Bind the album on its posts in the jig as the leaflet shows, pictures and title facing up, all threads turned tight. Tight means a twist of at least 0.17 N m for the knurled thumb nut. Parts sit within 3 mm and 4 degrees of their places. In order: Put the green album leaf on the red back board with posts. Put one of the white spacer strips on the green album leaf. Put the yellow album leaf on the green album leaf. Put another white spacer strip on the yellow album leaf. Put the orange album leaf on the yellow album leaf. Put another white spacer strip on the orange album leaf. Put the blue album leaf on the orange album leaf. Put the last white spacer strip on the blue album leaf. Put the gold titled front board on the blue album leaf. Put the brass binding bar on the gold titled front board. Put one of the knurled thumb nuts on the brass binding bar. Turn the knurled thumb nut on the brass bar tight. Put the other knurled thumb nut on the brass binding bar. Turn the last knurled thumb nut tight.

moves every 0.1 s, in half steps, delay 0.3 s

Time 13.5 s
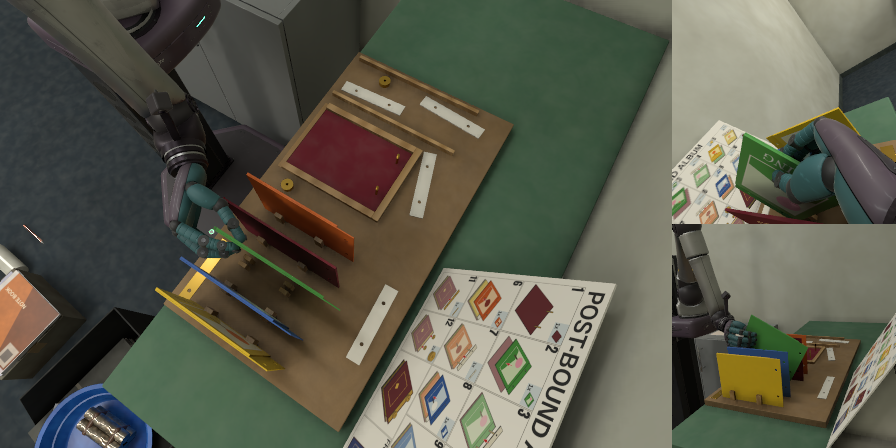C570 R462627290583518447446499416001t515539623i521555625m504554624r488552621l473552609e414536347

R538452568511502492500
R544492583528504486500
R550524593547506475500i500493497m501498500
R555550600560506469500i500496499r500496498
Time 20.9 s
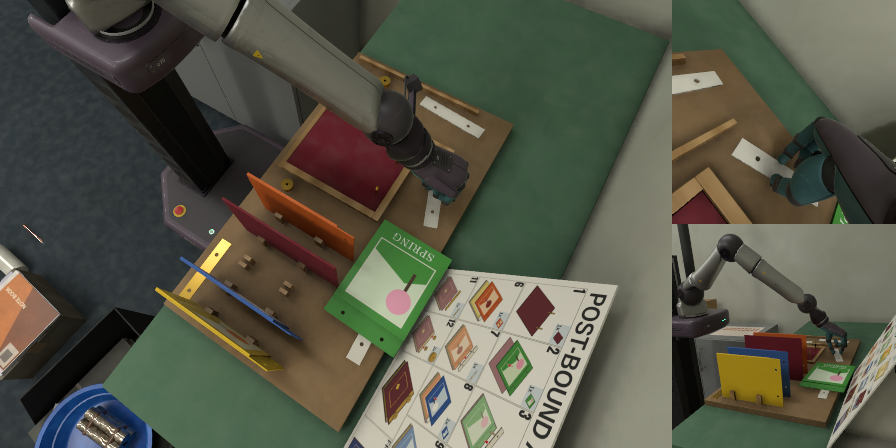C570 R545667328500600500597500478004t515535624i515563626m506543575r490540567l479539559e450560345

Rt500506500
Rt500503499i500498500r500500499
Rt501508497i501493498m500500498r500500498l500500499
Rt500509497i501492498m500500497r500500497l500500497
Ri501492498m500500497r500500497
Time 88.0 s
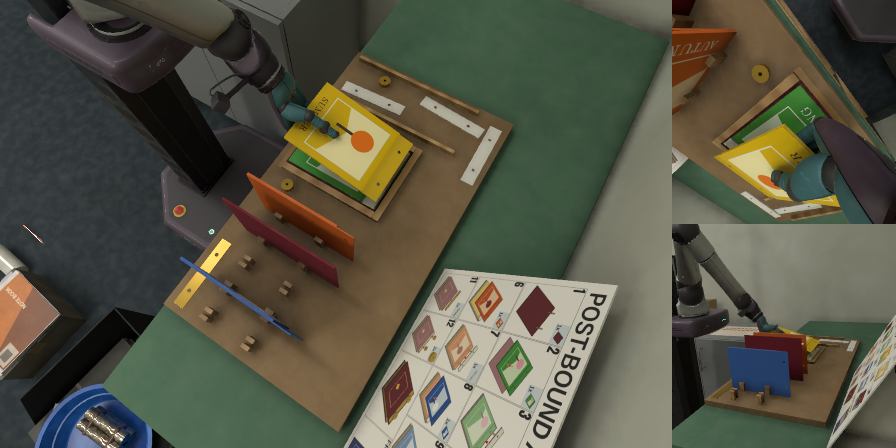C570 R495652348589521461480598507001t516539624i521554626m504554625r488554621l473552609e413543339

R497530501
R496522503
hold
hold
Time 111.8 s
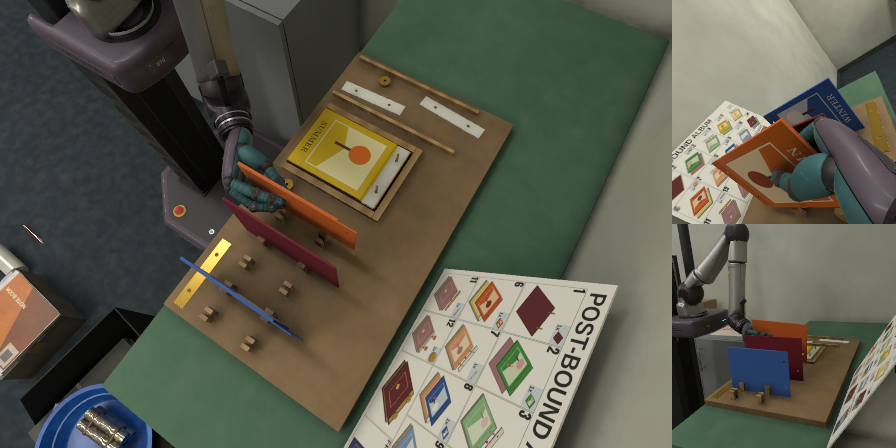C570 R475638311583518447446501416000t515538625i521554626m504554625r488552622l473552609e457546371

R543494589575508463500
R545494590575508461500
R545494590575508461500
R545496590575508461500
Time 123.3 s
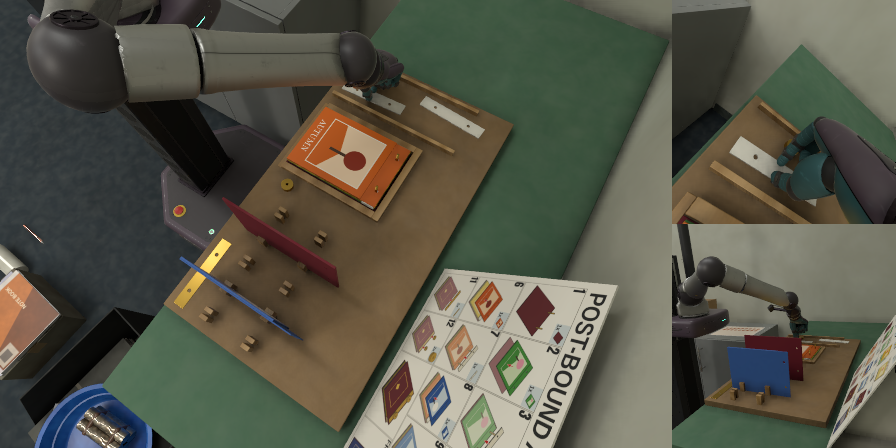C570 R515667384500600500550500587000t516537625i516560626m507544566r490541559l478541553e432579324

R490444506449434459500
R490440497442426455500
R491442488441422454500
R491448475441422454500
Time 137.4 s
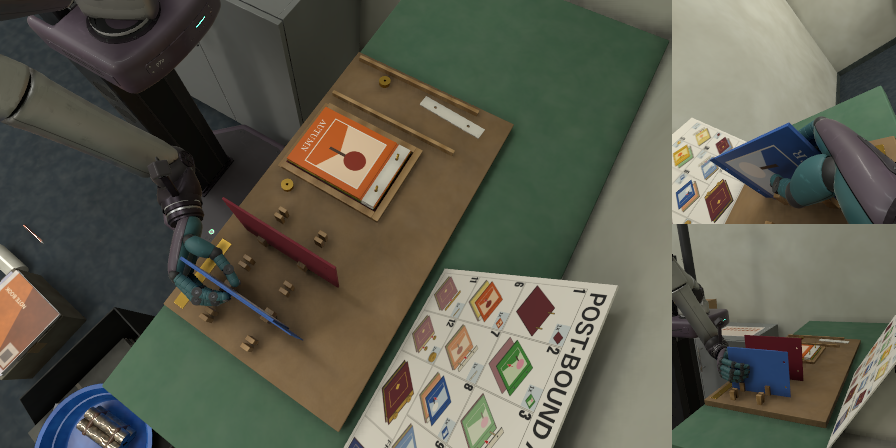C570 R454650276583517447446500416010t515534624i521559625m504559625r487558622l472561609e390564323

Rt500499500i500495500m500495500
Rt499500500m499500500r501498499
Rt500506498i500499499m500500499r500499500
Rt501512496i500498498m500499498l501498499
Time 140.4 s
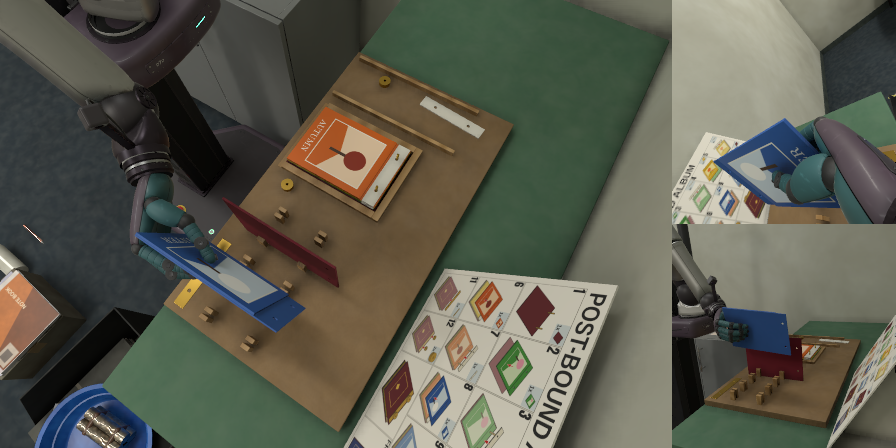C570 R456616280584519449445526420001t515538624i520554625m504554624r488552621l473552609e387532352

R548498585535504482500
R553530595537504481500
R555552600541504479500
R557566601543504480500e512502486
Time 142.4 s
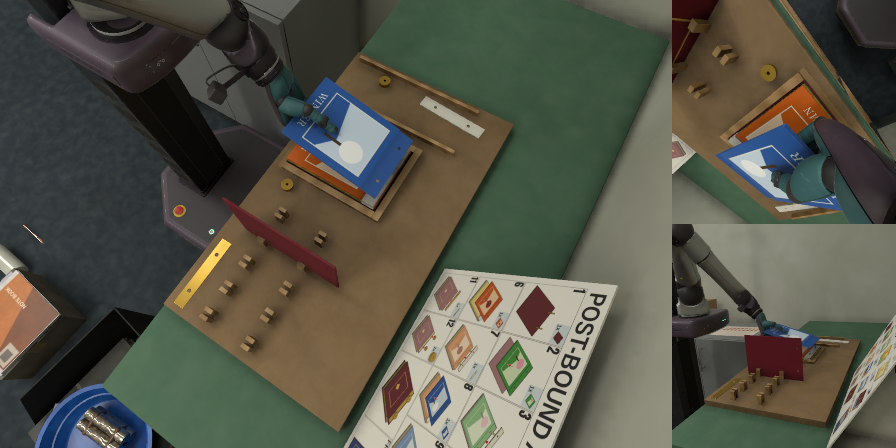C570 R495648348590521461478598502001t516538624i520554625m504554625r488552621l473552609e408544337

hold
hold
hold
R498498499
hold
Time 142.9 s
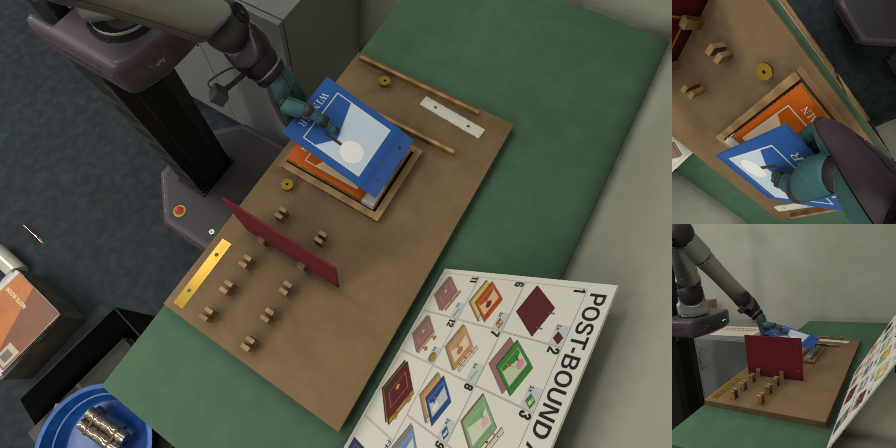C570 R495649348590521461479598503001t516538624i520554625m504554625r488552621l473552609e409546336

Rt500510497
R498500499
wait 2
R497498501
R496504500499500497500
R495516497498500495500
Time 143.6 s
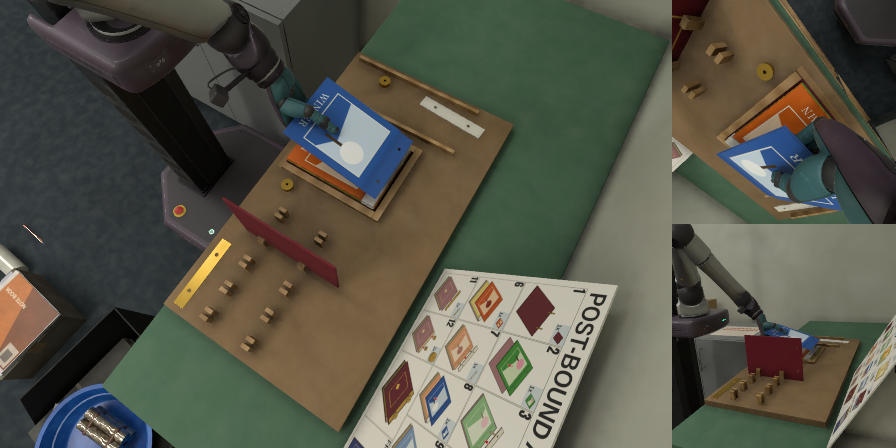C570 R495649348590521461479598503001t516538624i520554625m504554625r488552621l473552609e409546336

R495524497499500493500
R495526497
R496524500
R495526502500500500500
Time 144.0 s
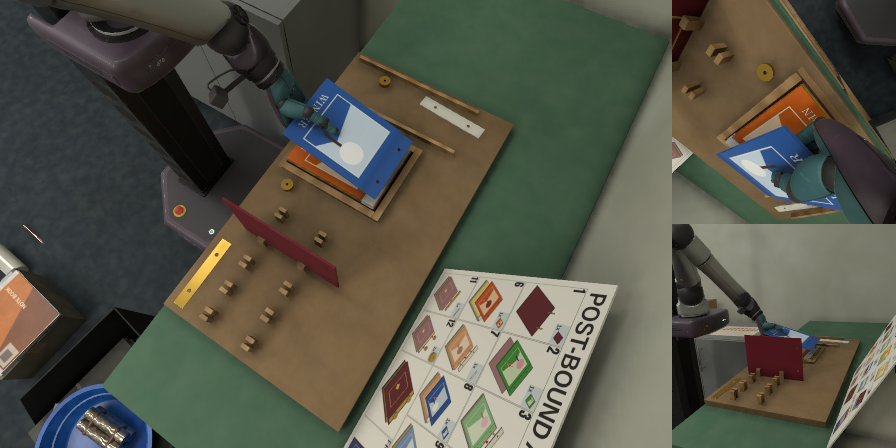C570 R494650348590520461480598503001t516538624i520554625m504554625r488552621l473552609e408548334

R496522503502500501500
R499514502
hold
hold
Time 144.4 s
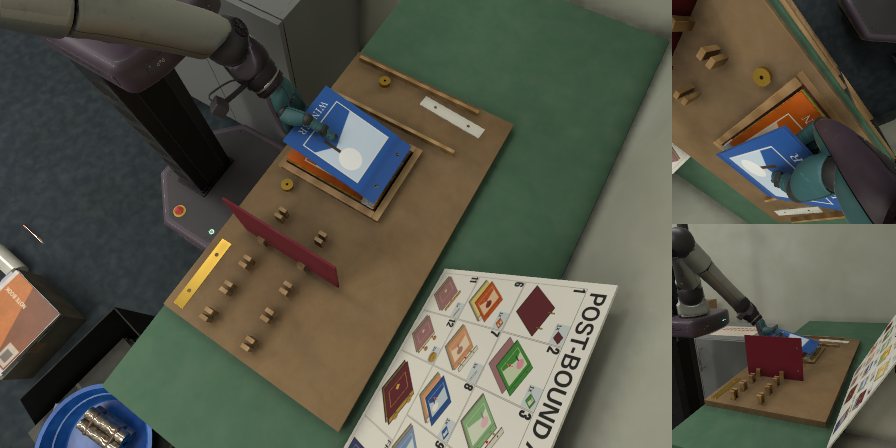C570 R494654347590518461482598503001t516538624i520554625m504554625r488552621l473552609e409555329

hold
R484500509506500514500t500507497i500495498
R469502520510502528500t500503499i500498499m500499499r500499500
R460502528516502538500t500499500i500501500m500501500r500501500l500501500
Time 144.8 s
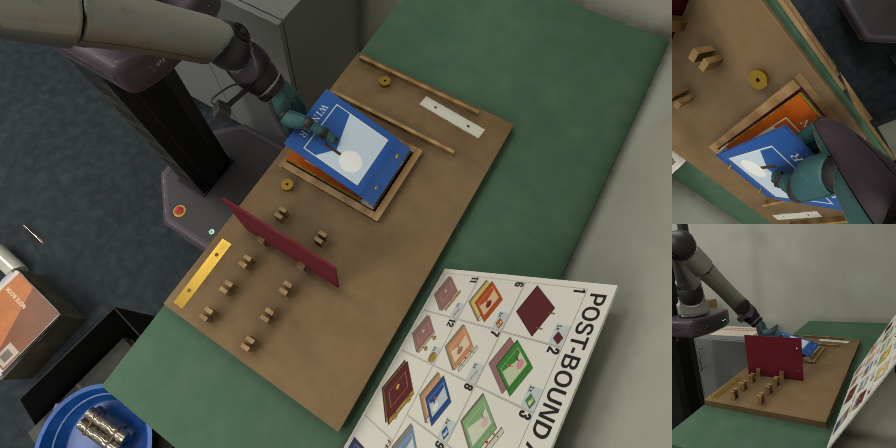C570 R494656348590518461482598503001t516538624i520554625m504554625r488552621l473552609e410556328

R453504532517502541500t500497500i500503500m500503500r500503500l500504500
R454502530518502542500t500496500i500504500m500505500r500505500l500503500e524412595
R459500530519502540500l500502500
R461498531516502534500t500499500r500502500l500502500
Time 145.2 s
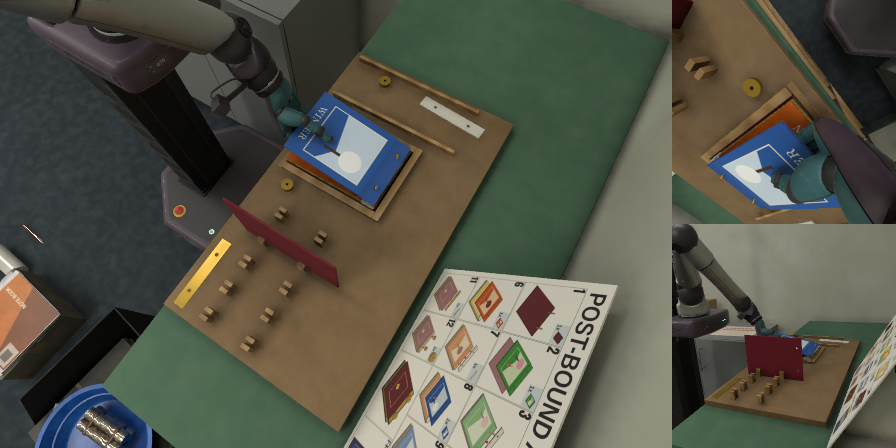C570 R491658350587531461470595508003t516537624i521555625m504554625r488553622l473552609e412548334

R461498531512502525500
R459496530
R456492526
R463474523
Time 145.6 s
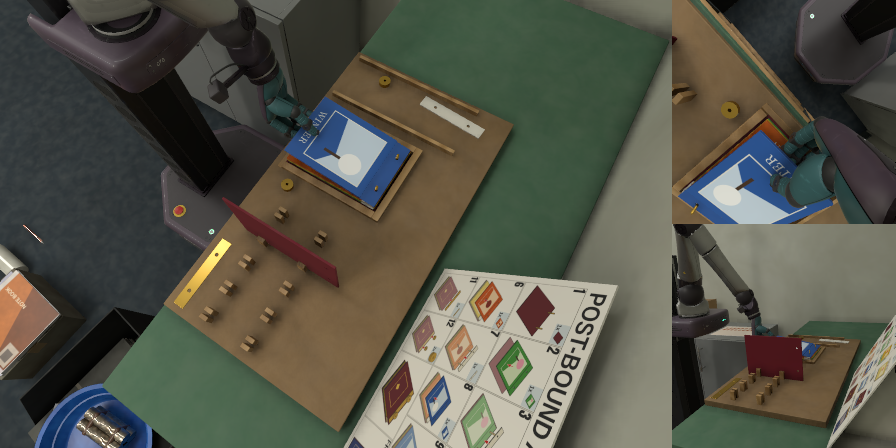C570 R483659355577553465450585517010t516533624i521559625m504559625r488557622l473556609e415535349

R470458518i500501500m500501500r500503500l500503500
R481462510l500505500
Rm500501500
R495492502
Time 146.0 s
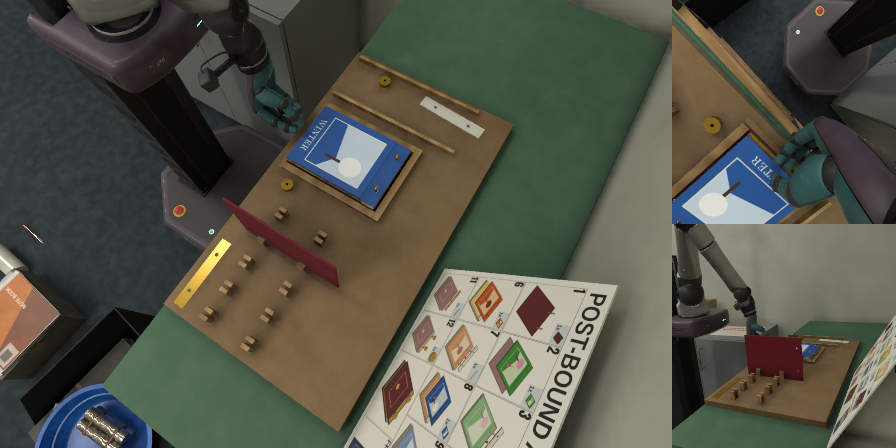C570 R476658359574558466445581519010t516534624i521559625m504559625r488558622l473557609e413531354

Rl500501500
hold
hold
Rt499498501i500502501
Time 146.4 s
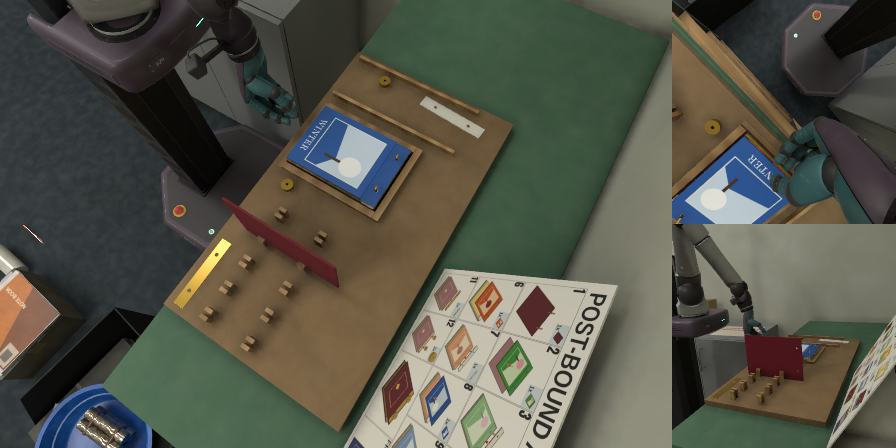C570 R474653360574558466445581519011t516534624i521560625m504560625r488560622l473562609e408527360

Rt499489503i499513503m500493494r500496497l500499500
Rt499473502i497529502m501482476r501483484l503489494
Rt500463499i495538498m502483460r502479465l506479478
Rt501466496i496530495m502493461r502486455l506478461
Rm501500477r501497468l502490463
Ri499506498r500501485l500499476
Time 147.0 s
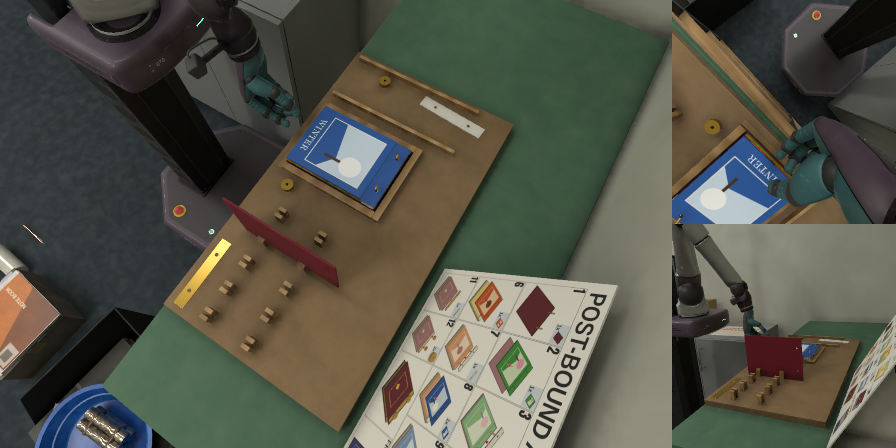C570 R474653361574558466445581519026t514522627i520575628m505550615r488553616l474559608e408527360

Rm500501496r500500495l500501490
Rr500501495l500500496
Rr500500498
Rr500500498
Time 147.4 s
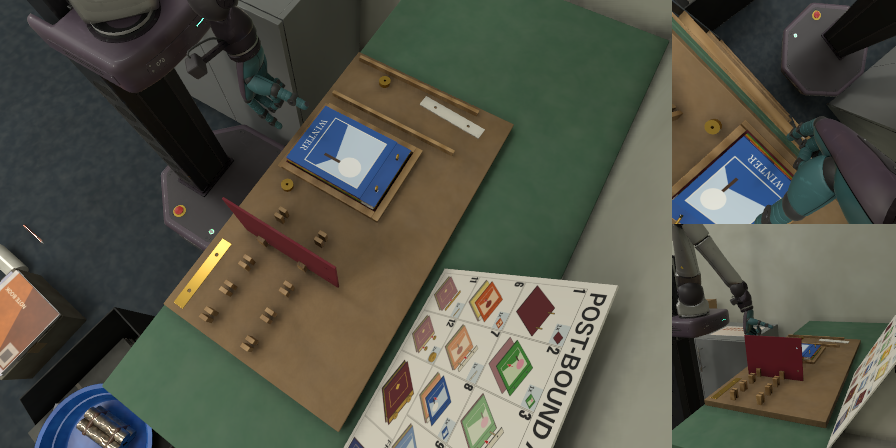C570 R474653361574558466445581519070t515489623i516605624m506542577r490539571l479539564e408527360

R504488500498496504500t500517502i500488502r500500499
R513472500495488509500r500501499
R534464500493480517500t500514501i500485501
R559470504492472523500t500509500i500489500
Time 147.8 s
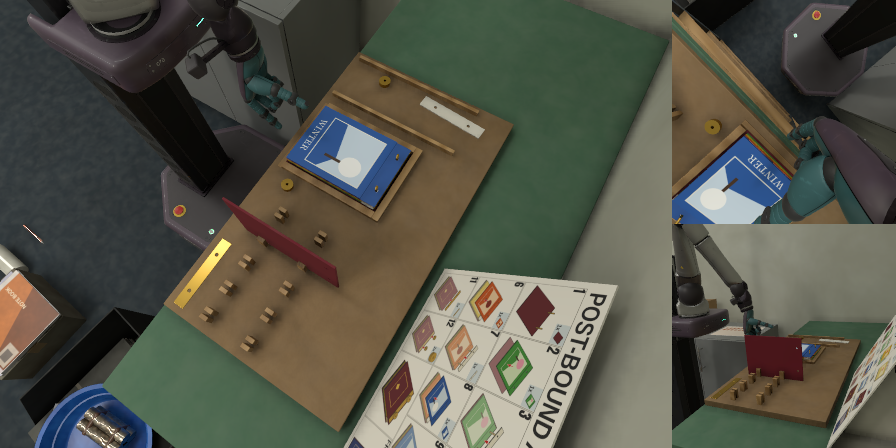C570 R474653361574558466445581519072t515488623i515606624m506543574r490539567l479539560e408527360

R592484506488464530500t500510500i500489500
R621498511487456536500t500511500i500489500
R641508512484452542500t500509500i500489500
R649512514483450543500t500509500i500488500
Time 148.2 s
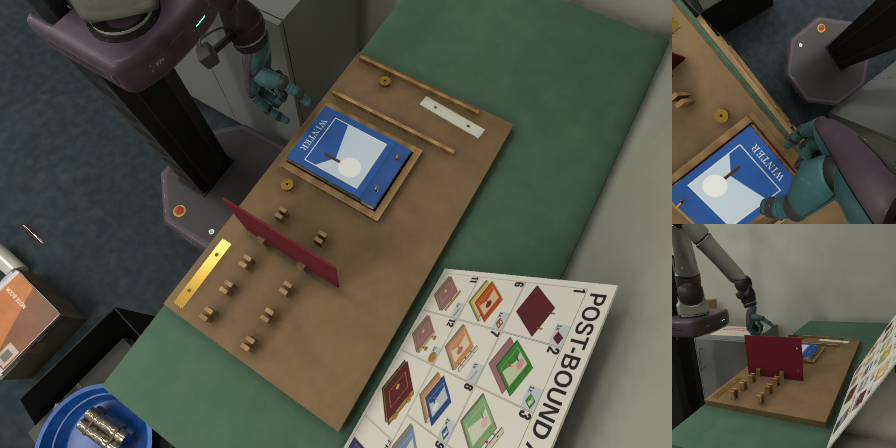C570 R479649361572563470437577511045t516506625i515588626m506543574r490540566l479539560e408527358

R651514515482448542500t500508500i500489500
R651514515482448542500t500509500i500494500
R651516515482448542500t500505499i500496499
R653516515479448543500i500496499
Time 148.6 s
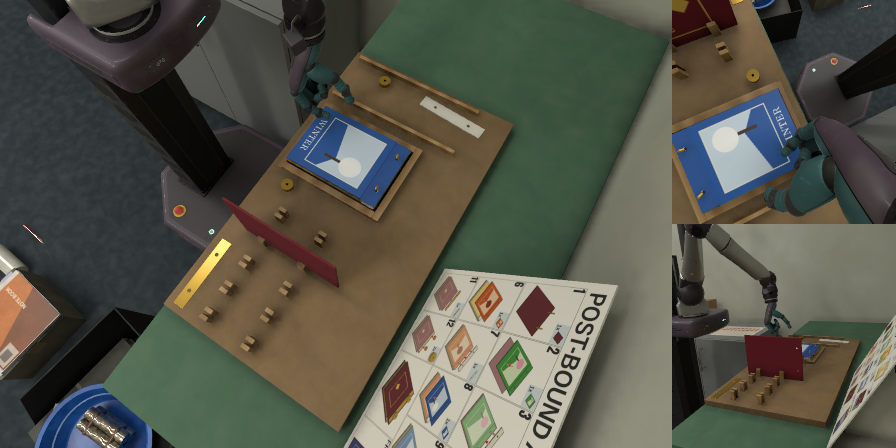C570 R500650362563576483422561488025t516518625i515574626m506543574r490540566l479539560e427540349

R653516515479446543500t499501500i499499500
R653516515480446541500
R647518513481450540500t500501500
R635520511483454536500
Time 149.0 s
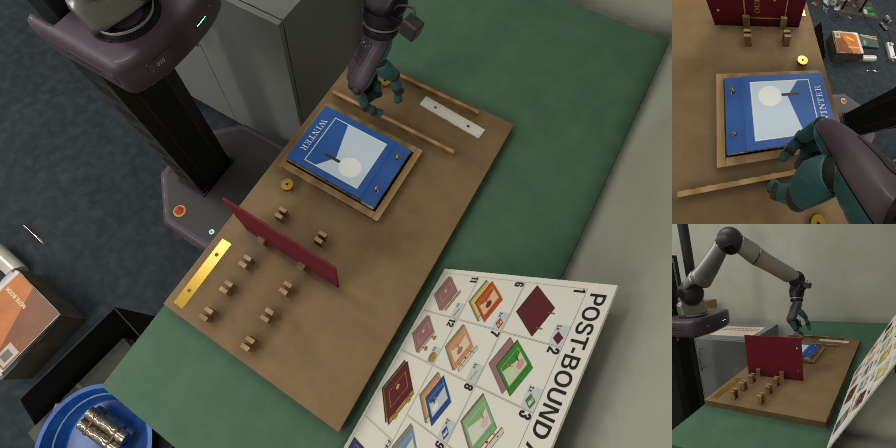C570 R525653365546588491418539458014t516526624i516566625m506543574r490540566l479539560e453555352

R608526510485460533500
R578536508486464526500
R546534502488474518500
R523522499
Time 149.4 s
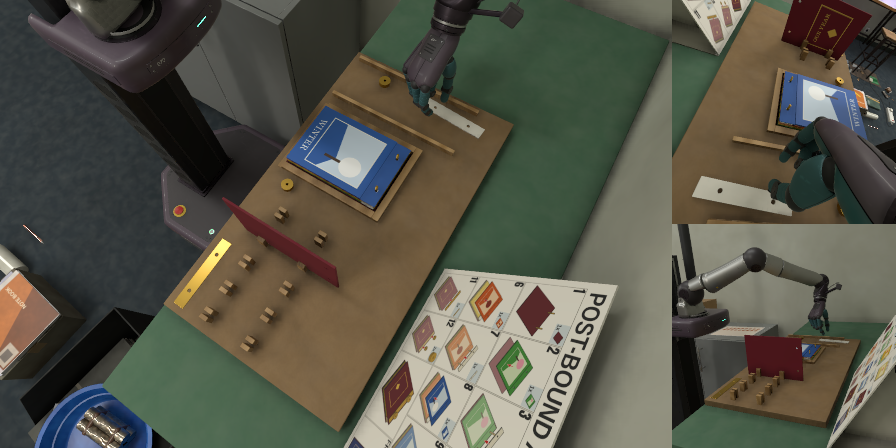C570 R549656368525596493427514433013t515527624i515567626m506543574r490540566l479539560e474574369

hold
hold
hold
hold
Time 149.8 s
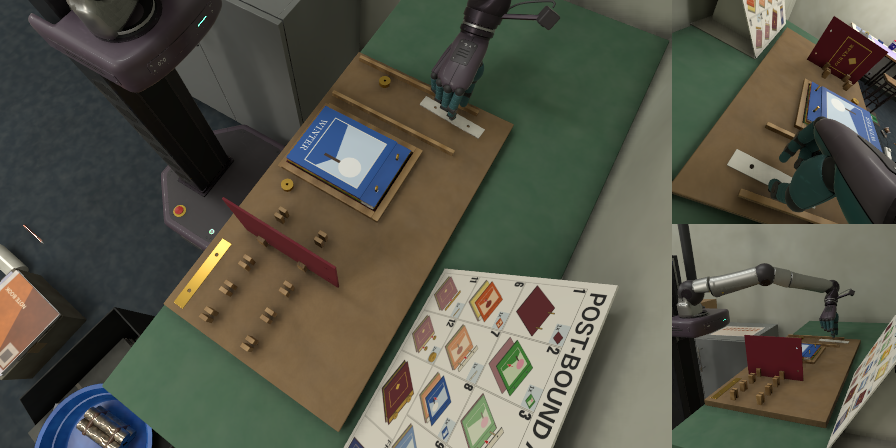C570 R559662369513599490438500421013t515527624i515567626m506543574r490540566l479539560e482589382

R496512498
R497524496501498498500
R497530496
R497528496
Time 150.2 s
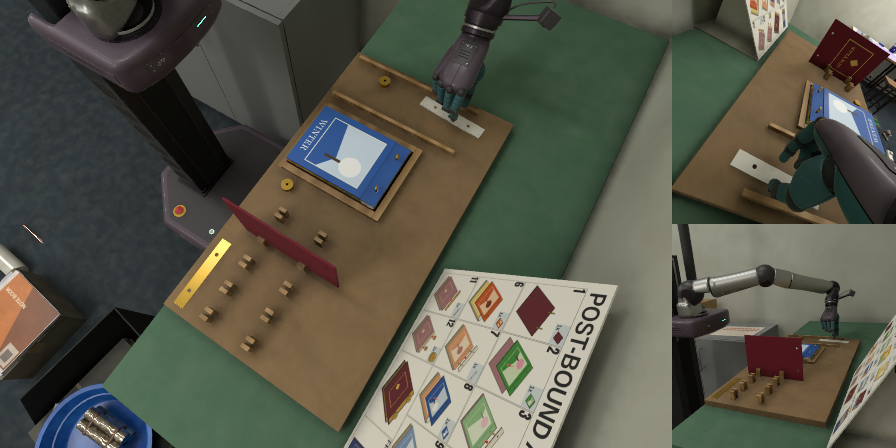C570 R559662368514598489439500421013t515527624i515567626m506543574r490540566l479539560e483589383

R496518498
hold
hold
Rt500505500i501494500
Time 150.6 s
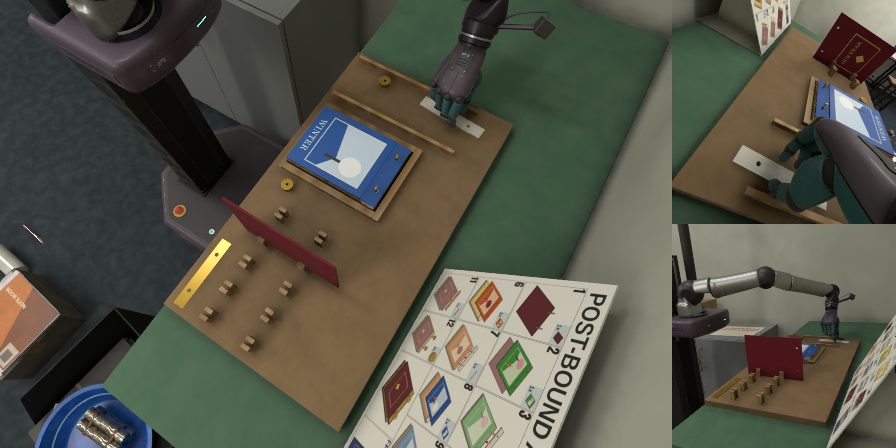C570 R559667368514598490440500420013t515527624i515567626m506543574r490540566l479539560e483591382

hold
Rt500505500i501494500
Rt500505500i501492499
Ri500497499
Rt500505500
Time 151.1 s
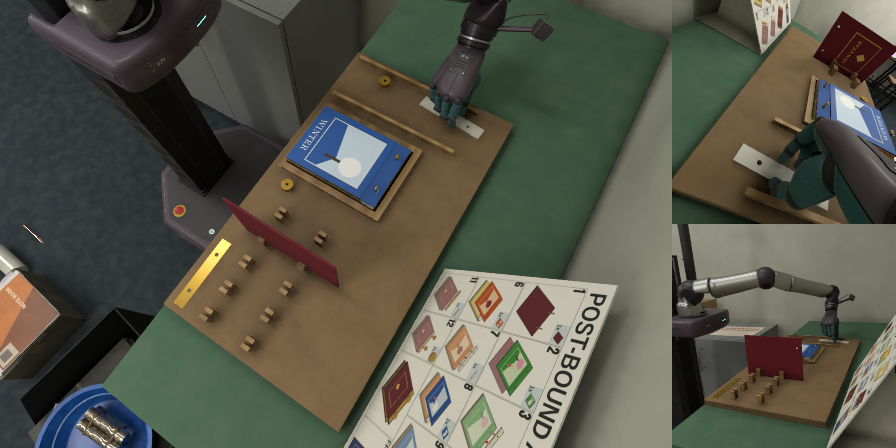C570 R559667368514598490439500420009t515530624i515565626m506543574r490540566l479539560e483592382

Rt500506499
R497502501t500507500
Rt500507499
Rt500506499
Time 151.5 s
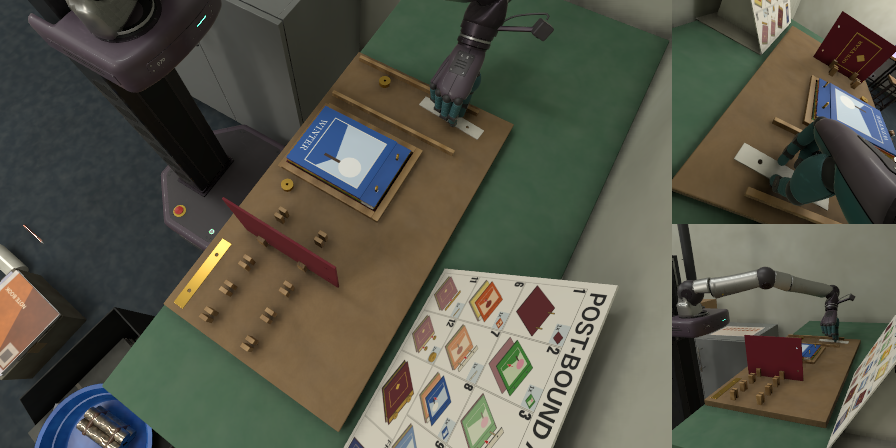C570 R559667368514598490440500420004t515533625i515562626m506543574r490540566l479539560e483592382

Rt499504499i500498500
Rt500508497i501494498m500500498r500500498l500501498
Rt500509497i501493498m500500497r500500497l501500497
Rm500500497r500500497l501500497
Rm500500497r500500497l501501497
Rm500500497r500500497l501500497
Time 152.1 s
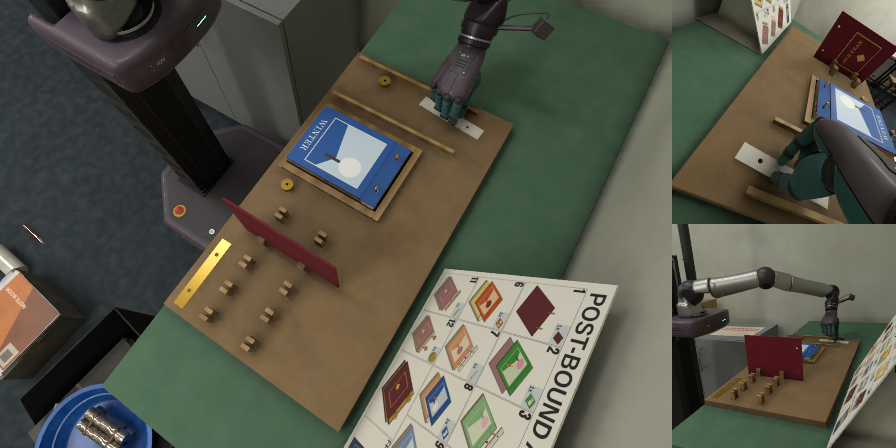C570 R559667368515598490440501420000t516538625i515561625m506544573r490540565l478539559e483592383

hold
Rm500500497r500500497l500500498
hold
R496498498m500500497r500501498
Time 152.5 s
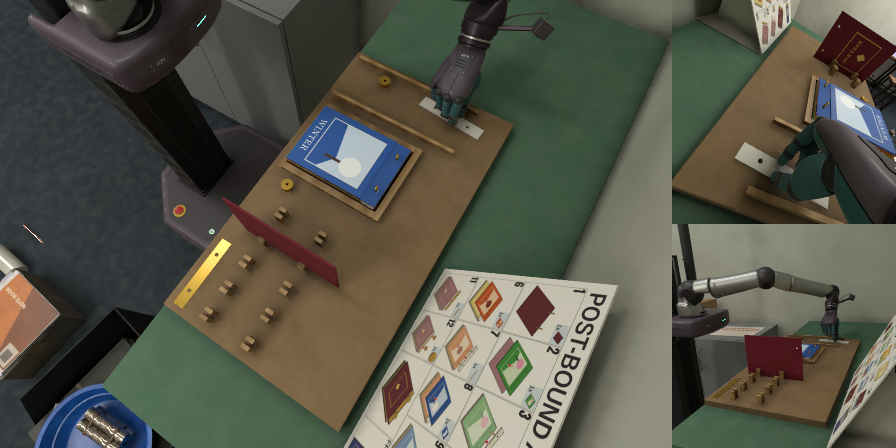C570 R559667368515598490440501420000t516538625i515561625m507544569r490540561l479539555e483592383

R496490498m500500497l500501499
R496472498500488500500
R496448498500470500500t500507497i501494498r499501499l500501499
R493430496499452497500t501505498i501496499m500500501r499501500
R485422490499440497500m500500502r500501501l500500501
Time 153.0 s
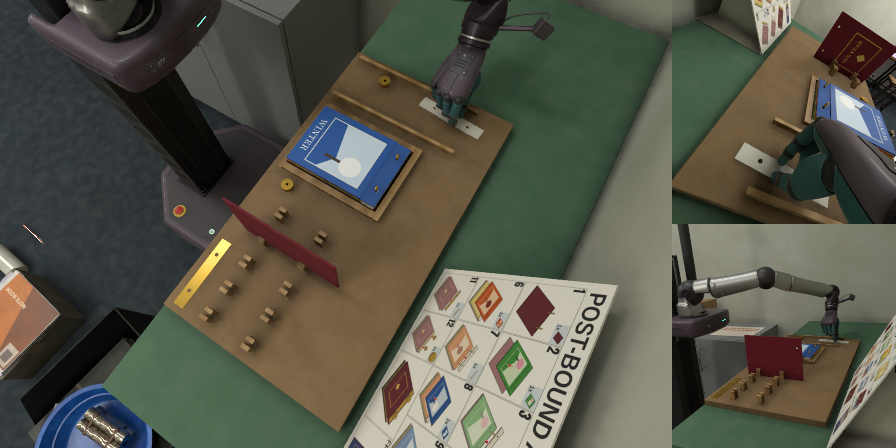C570 R559667368514598490440501420000t515538625i515561625m507544565r490541558l479540553e483592382

R471428478502434496500t500505499m500500503r500500502
R453442461502428496500i500495499l501499502
R434464442502420496500t500506498i500494498
R415486427500410496500t501507498i501493498m500500499
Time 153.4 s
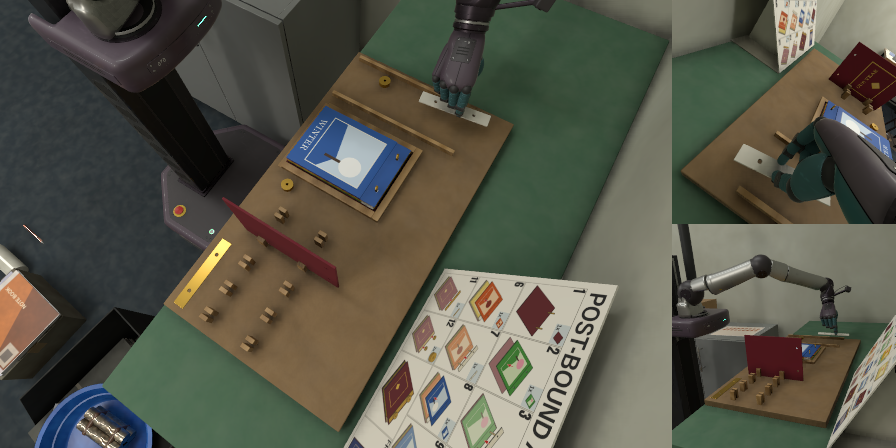C570 R559656367518598494463501407000t515538624i516562626m507544566r490542559l478541553e478579376

R404502417500404496500r500501499l500501499
R398512415502400496500t501508498i501492498m500500498r500501498
R396518415502398496500l500501498
R396520415502396496500
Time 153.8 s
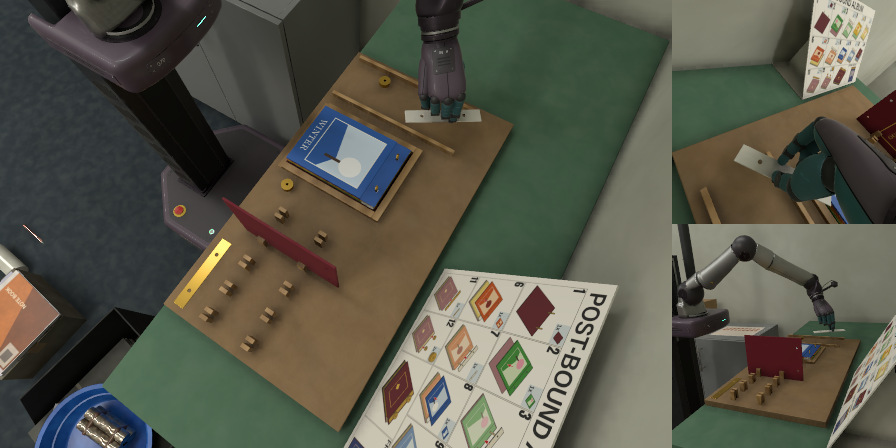C570 R549651358521598503508501400000t515538624i516562626m507544567r490541560l479540554e462560360

R404520421502402496500m500501499r500500499
R417516430503416495500
R440510447501438494500
R465504468500464496500
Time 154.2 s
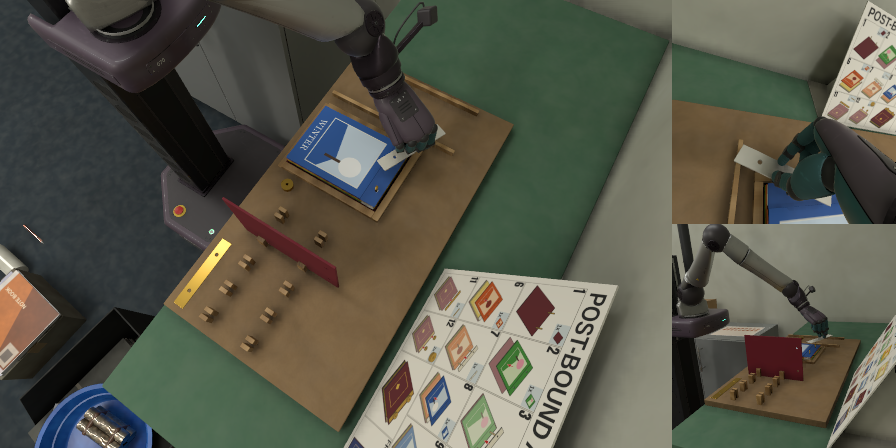C570 R533654344517597515561501421000t515538625i515562626m507544565r490542558l478541552e438551344

hold
Rt501506498i501495498
Rt501505498m499499502r500500501l500499501
R500498500r500500502l500499502
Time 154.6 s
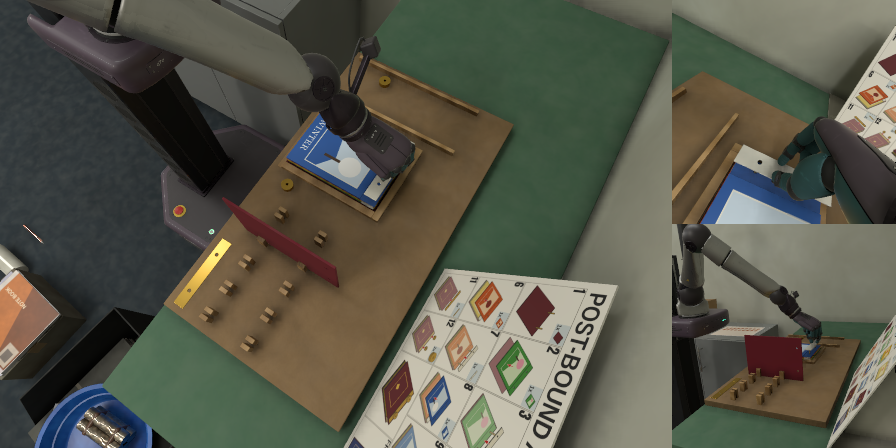C570 R523656336513597520584500445000t515538625i515562626m507545565r490542558l478541552e423550336

Rm500499502
Ri500495499
R499500502
R495504504501502498500
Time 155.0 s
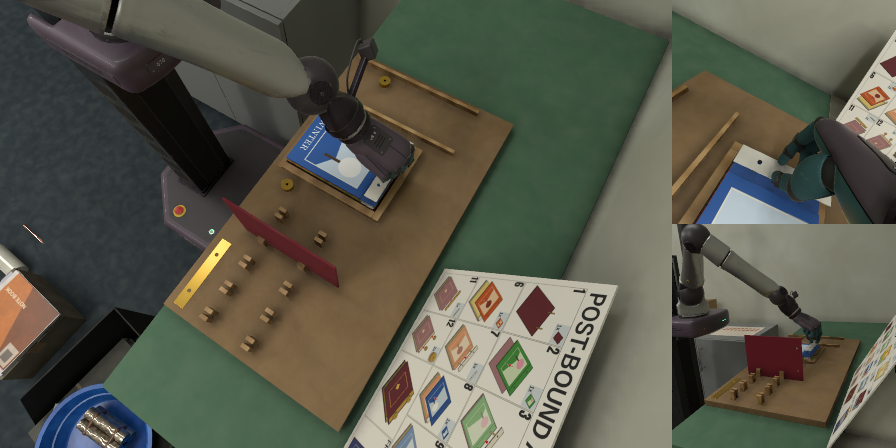C570 R523656336513597520584500446000t515538624i516562625m506544566r490542559l478540554e422551335

R493508505504502497500
R493514505
R496518503
R497524501
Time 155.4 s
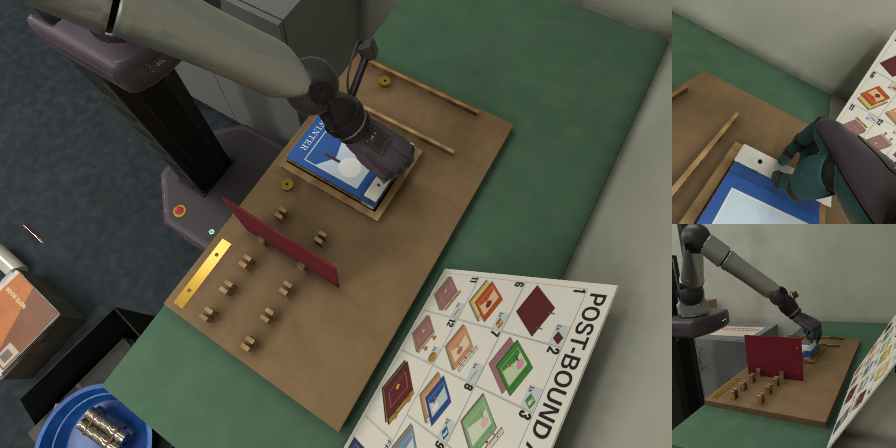C570 R523656336513597521584500446000t515538624i515562626m507544567r490542560l478540554e422551335

R499526502
R499522502
hold
hold
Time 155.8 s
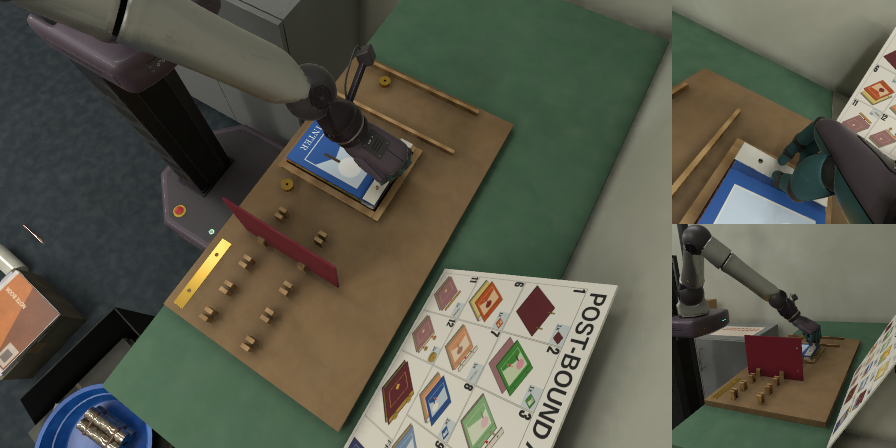C570 R522659337514597522584500445000t515538624i515562626m507544567r490542560l478540554e423552334

hold
hold
R497498501t500503499i500496499m500500502r500499501l501500501
Rt500496500i500502500r500498503l501499502
Rt500487500i500507500m500500502r500499505l500499504
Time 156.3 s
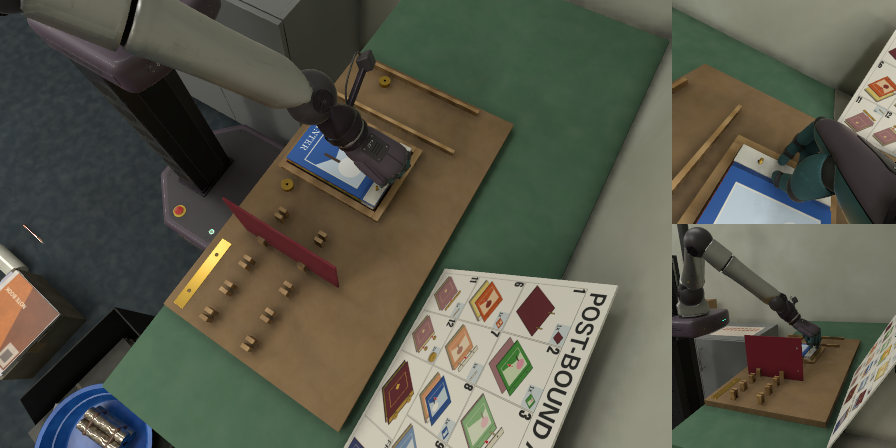C570 R523662337514597522584500445000t515538624i515562626m507544567r490542560l478540554e424554333

Rt500485500i500509500m499500502r500499505l500499504
Rm499500502r500500502l500500503
Rt500494500m500500502r500500501
Rm500500502r500500501
Rm500500502
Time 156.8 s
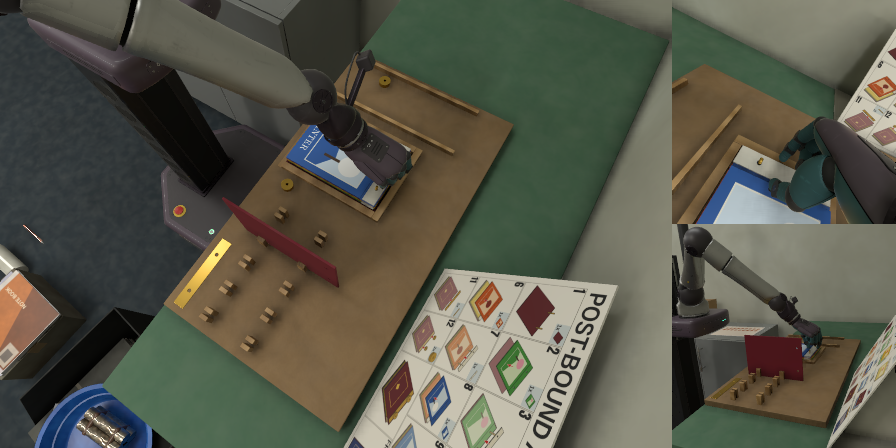C570 R522661337514597522584500445015t515526624i515569625m506543570r490540565l479539559e424554333

R498490499m500500502
R497474501m500500502
R497468501
hold
hold
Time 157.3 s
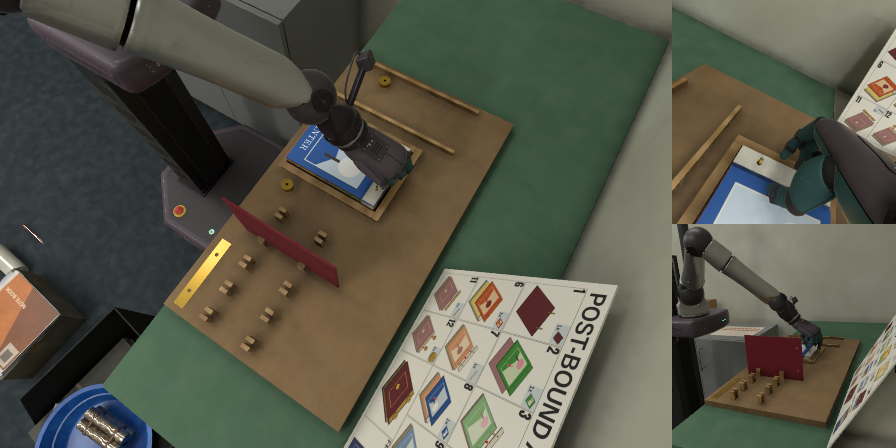C570 R522661337514597522584500445020t515522624i515571625m506543573r490540566l479539559e424554333

hold
R500498500
hold
hold
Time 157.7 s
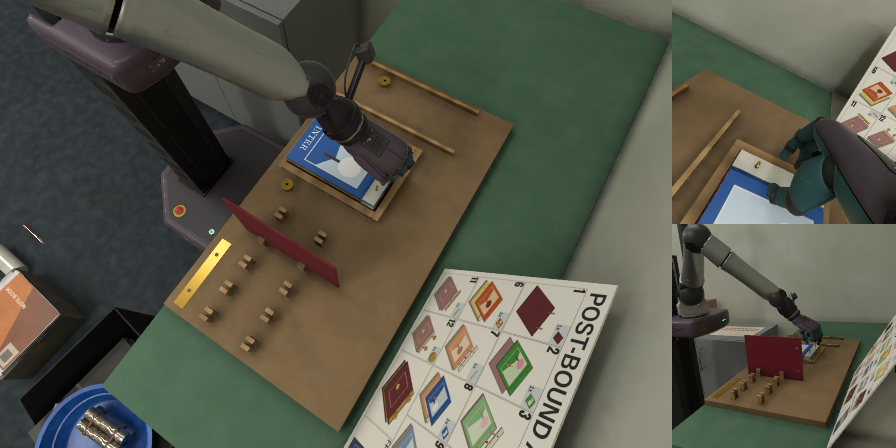C570 R522657337514597522584500445020t515522624i515571625m506543574r490540566l479539559e423551336

hold
Rt500497501i500505501m500500505r500500501
Rt500486502i501514502m499504521r500498512l501498505
Rt500475500i503525500m498525542r498512541l501500525
Rt500472498i503524499m497548543r497539552l497524545
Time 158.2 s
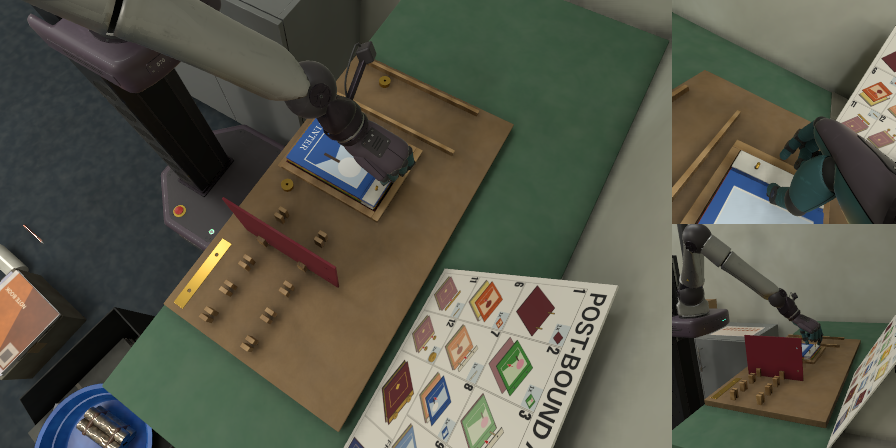C570 R522657337514597522584500445020t515522624i515571625m506543574r490540566l479539559e423551336

Rt500479497i504517498m499556527r497564538l492559538
Ri503510498m500533510r500547515l492561515
Rm501518500r501524501l496536497
Rm500507499r500512498l500512495
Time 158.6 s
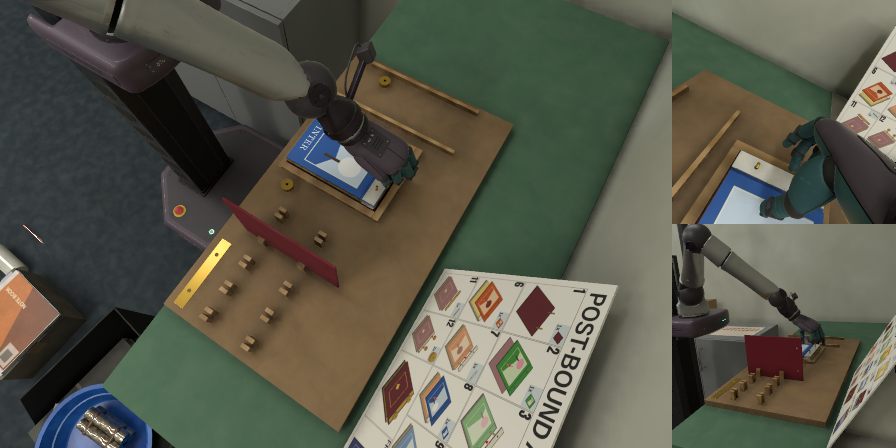C570 R522657337514597522584500445068t515498625i518596626m504567617r488552608l479541589e423551336

R497494501500506500500t500505501i500495501m500497499r500499498l501493503
R501466498502524501500t500512501i500488501m500489499r500492499l501494503
R503434495504546500500t500515501i500486501m500489500r500490499l500495503
R502406488504566497500t500513500i500489500m500488500r500489500l500488502e494440554
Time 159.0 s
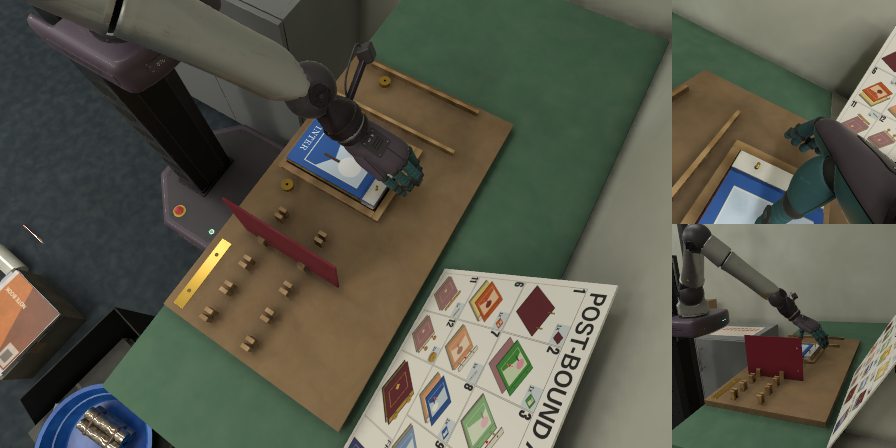C570 R522657337514597522584500445096t515488623i521605624m504604626r488602623l472600605e423551336

R494400481503576495500t500512500i500490500m500488500r500488500l500490502e494436562
R477414472498582487500t500513500i500490500m500488500r500488500l500486501e492438566
R455438465494584481500t500512500i500490500m500488500r500488500l500488500e491448559
R435468460489586469500t500511500i500489500m500488500r500488500l500489500e493468537
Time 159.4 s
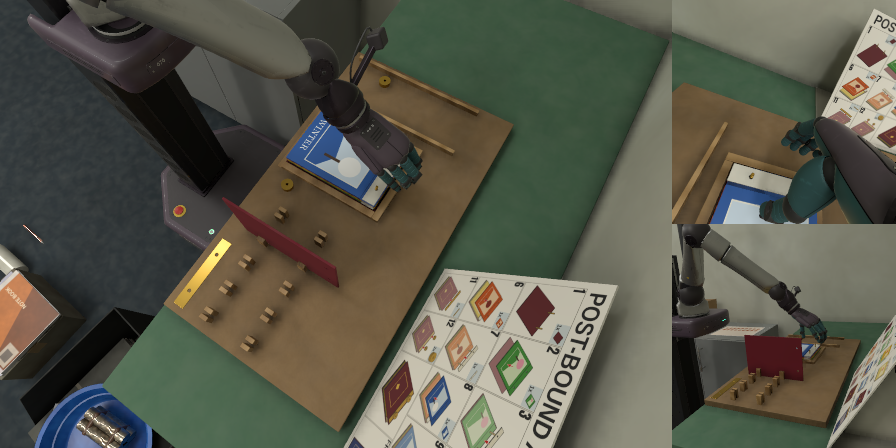C570 R523649335518596520571501429073t515503624i521590626m504592625r488592621l472590609e423545341

R423490458483588459500t500509500i500488500m500488500r500488500e503490515
R412506462481592447500t500509500i500488500m500493500r500493500l500495500e518510496
R405514469478592436500t500504500i500493500m500495500r500495500e535530481
R394518482475592428500t500503500m500496500r500497500e554548468
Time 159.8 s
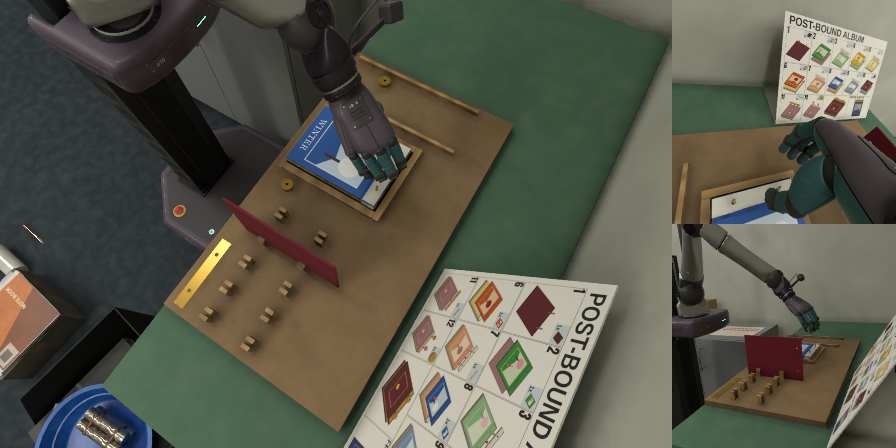C570 R518638330534594506531495405043t515518624i521577626m504576625r488576622l472573609e421536350

R383520494473588420500t501500500i500498500m500499500e567566459
R370522505473586415500t501505499i500496499m500499499e573582453
R358524514474580413500t500501500i500499500m500499500e578592456
R350524521478564422500t500504499i500498499m500498500e577568484
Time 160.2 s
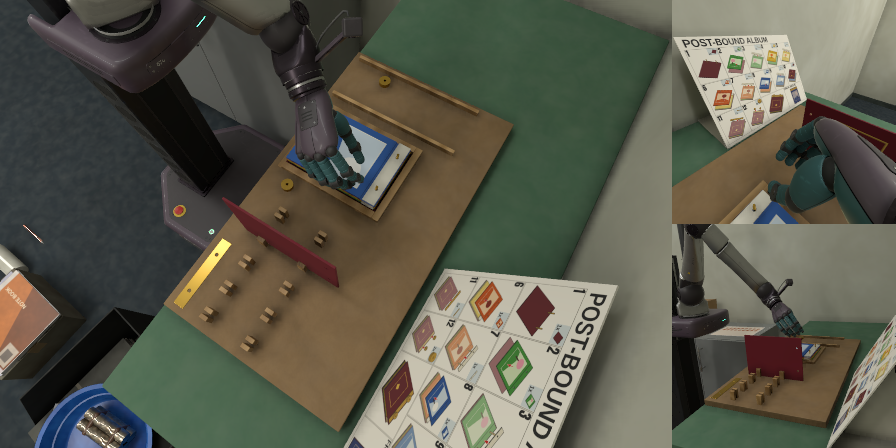C570 R504639323556578472476483404026t515525624i521566626m504567625r488567622l472569609e425539348

R344524525481544435500t499500500i500502500m500499500e577538517
R340524518484518453500e567522532
R343522509487496470500e559526525
R360524486489480483500e541540499
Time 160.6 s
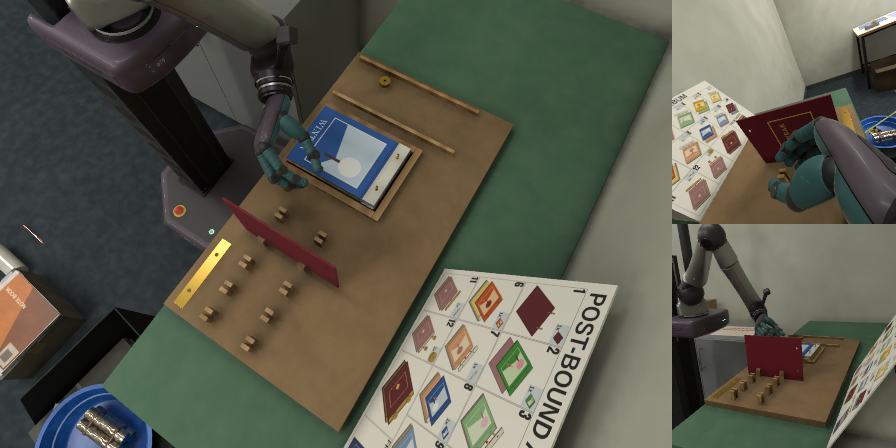C570 R483641323564542436431494428022t515528624i521563625m504565625r488566622l472568609e436551342

R386526466491472491500e521554473
R418528445491468495500e502558458
R444528431491466500500e491554457
R466522441492472502500
